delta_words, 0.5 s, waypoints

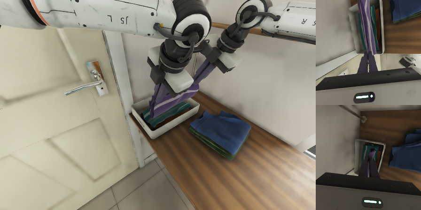R 163 264 451, -29 91 30, 51 41 -75, 6. L 0 265 335, -19 91 37, 54 41 -74, 5. Base. Head 0 42. Camera 469, 0 67 74, 100 0 0

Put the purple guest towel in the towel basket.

R left 58 down 59 away 83 tipaway 2 tipleft 1 close 2 L left 59 down 58 away 83 tipaway 2 tipleft 1 close 5 B500500500 E499500
